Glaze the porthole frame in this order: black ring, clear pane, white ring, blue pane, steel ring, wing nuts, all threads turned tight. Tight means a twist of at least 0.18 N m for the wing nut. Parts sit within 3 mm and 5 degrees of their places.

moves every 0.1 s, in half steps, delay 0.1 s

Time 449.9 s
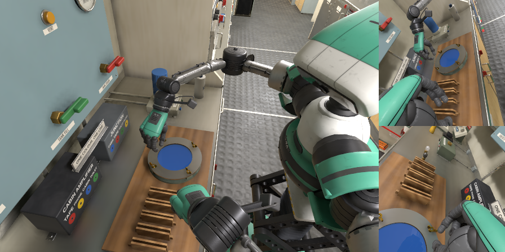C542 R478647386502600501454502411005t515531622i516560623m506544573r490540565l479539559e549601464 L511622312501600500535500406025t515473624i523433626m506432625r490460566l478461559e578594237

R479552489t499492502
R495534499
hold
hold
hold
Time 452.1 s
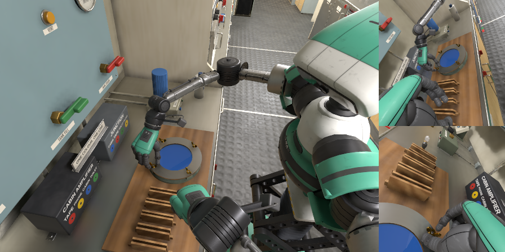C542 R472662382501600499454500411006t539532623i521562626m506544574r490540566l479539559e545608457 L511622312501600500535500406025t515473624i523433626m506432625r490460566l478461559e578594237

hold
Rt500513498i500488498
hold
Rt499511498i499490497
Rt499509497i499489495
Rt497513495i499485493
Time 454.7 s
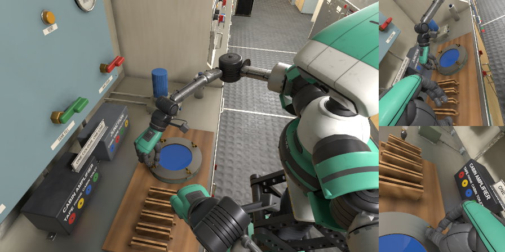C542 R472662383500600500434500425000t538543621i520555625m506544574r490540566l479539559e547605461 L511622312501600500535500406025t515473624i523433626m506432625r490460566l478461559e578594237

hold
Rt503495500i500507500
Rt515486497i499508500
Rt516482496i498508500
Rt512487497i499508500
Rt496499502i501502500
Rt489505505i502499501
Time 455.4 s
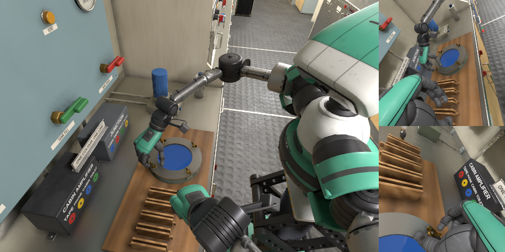C542 R472662382501600500433500426013t554526618i518565624m506544574r490540566l479539559e547605461 L511622312501600500535500406025t515473624i523433626m506432625r490460566l478461559e578594237

Rt488506504i502497501
Rt492503502
hold
hold
R497490499500492500500t476492501i495507500
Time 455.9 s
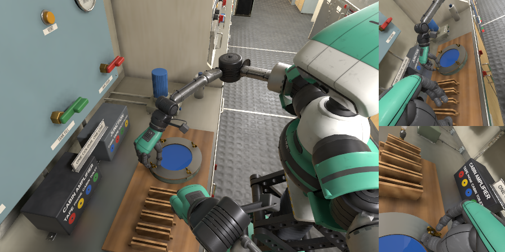C542 R472662382501600500433500426006t540532623i521562625m506544574r490540566l479539559e547605461 L511622312501600500535500406025t515473624i523433626m506432625r490460566l478461559e578594237

R495480496500486500500t476486501i495513500
R495468496500486500500t481483500i496517500
R499460498500490500500t494482500i498518500
R503450501t498485500i499514500
R509444504500500500500
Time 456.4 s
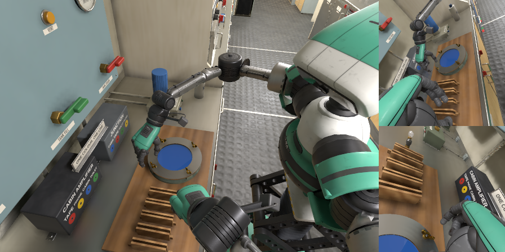C542 R472655382501600500440500420038t515511624i515584626m506544574r490540566l479539559e546604460 L511622312501600500535500406025t515473624i523433626m506432625r490460566l478461559e578594237

R532438511500502500500
R561436519500504500500e536466548
R581438526500506500500i500501500e550464559
R589442528499506498500e553470557
R592444528499506498500e559474555
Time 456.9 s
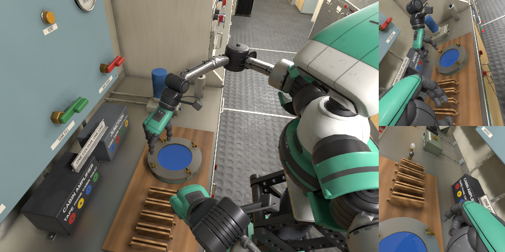C542 R484640386500600500437500422047t515504624i515589626m506544574r490540566l479539559e552597468 L511622312501600500534500406025t515473624i523433626m506432625r490460566l478461559e578594237

R592446528501506497500
R588444529501506497500
R584448526501504497500
R569458521500504500500
R554468516
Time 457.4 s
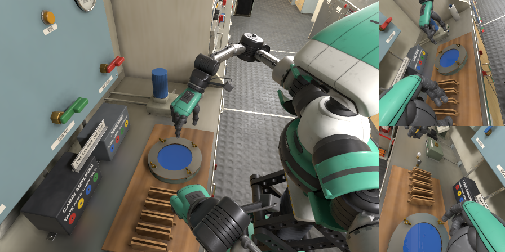C542 R506627393500600500434500425048t515504624i515589626m506544574r490540566l479539559e567592480 L511622312501600500535500406025t515473624i523433626m506432625r490460566l478461559e578594237

R530484510501502497500
R511492503
hold
hold
hold
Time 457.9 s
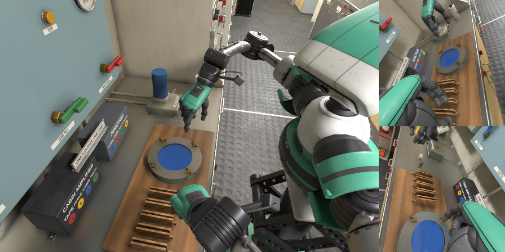C542 R512624395501600500433501426048t515504624i515589626m506544574r490540566l479539559e572591483 L511622312501600500535500406025t515473624i523433626m506432625r490460566l478461559e578594237

hold
hold
hold
hold
hold
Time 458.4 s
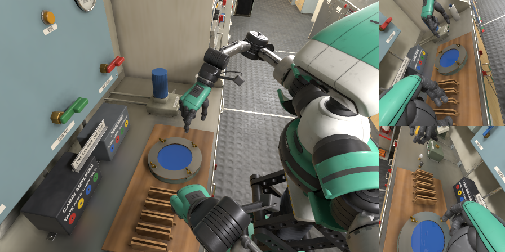C542 R512624395501600500433501426048t515504624i515589626m506544574r490540566l479539559e572591483 L511622312501600500535500406025t515473624i523433626m506432625r490460566l478461559e578594237

hold
hold
hold
hold
hold
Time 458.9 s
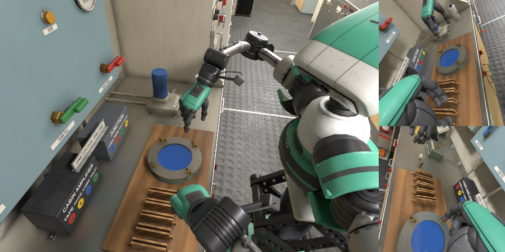C542 R512624395501600500433501426048t515504624i515589626m506544574r490540566l479539559e572591483 L511622312501600500535500406025t515473624i523433626m506432625r490460566l478461559e578594237

done
